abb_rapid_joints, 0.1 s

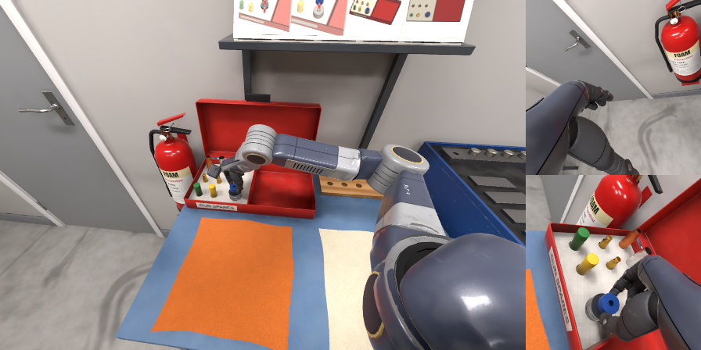R joints 43 85 -82 101 61 -72 45, 537 -126 919, 0 0 -100, 97 25 0, 14, tips 14 27 124, 15 67 125, 7 45 63, -10 42 56, -22 42 51. L joints 50 97 -32 82 68 -115 21, 494 320 1177, 0 0 -100, -100 0 0, 96, tips 15 12 123, 21 -106 124, 4 -106 125, -13 -107 122, -28 -104 102. Torso joints 489. Base. Head -24 42. Camera 110 -33 1357, 68 -30 -67, -41 -91 0
T_ROB_R: MoveAbsJ [43.2,84.7,-81.8,101.0,60.7,-71.8,44.6], vmax, fine, tool0;
T_ROB_R: g_MoveTo 13.5;
T_ROB_R: Set_thumb [14.3,27.3,124.1];
T_ROB_R: Set_index [14.7,66.5,125.3];
T_ROB_R: Set_middle [6.6,45.2,63.2];
T_ROB_R: Set_ring [-9.8,42.4,56.3];
T_ROB_R: Set_little [-21.9,41.6,51.0];
T_ROB_L: MoveAbsJ [50.4,97.5,-32.3,82.4,68.3,-115.0,20.8], vmax, fine, tool0;
T_ROB_L: g_MoveTo 96.0;
T_ROB_L: Set_thumb [15.0,12.0,123.1];
T_ROB_L: Set_index [21.1,-105.7,124.2];
T_ROB_L: Set_middle [4.0,-106.2,125.3];
T_ROB_L: Set_ring [-12.5,-106.9,121.5];
T_ROB_L: Set_little [-28.1,-104.4,102.2];
Set_torso [489.1];
Set_base [0.0,0.0,0.0];
Set_head [-23.9,42.1];

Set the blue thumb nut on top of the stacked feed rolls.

T_ROB_R: MoveAbsJ [43.2,84.6,-81.9,101.0,60.7,-71.8,44.6], vmax, fine, tool0;
T_ROB_R: g_MoveTo 0.0;
T_ROB_R: Set_thumb [14.9,27.5,123.7];
T_ROB_R: Set_index [15.7,66.2,124.7];
T_ROB_R: Set_middle [6.6,45.2,64.0];
T_ROB_R: Set_ring [-10.0,42.6,56.9];
T_ROB_R: Set_little [-22.0,41.1,52.2];
T_ROB_L: MoveAbsJ [50.4,97.5,-32.3,82.3,68.3,-115.0,20.7], vmax, fine, tool0;
Set_base [0.2,0.0,0.0];
